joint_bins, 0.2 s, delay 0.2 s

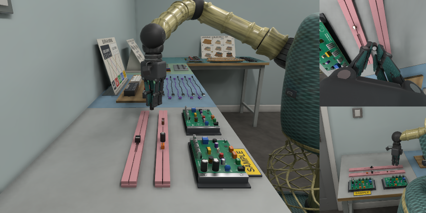R joints 120 27 62 103 113 73 14, 712 -23 80, 0 0 -100, 79 -61 0, 15. Torso joints 450. Camera 730 772 327, -5 -95 -32, -100 5 -1

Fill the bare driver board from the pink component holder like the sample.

138 117 123 139 136 116 203 0 128
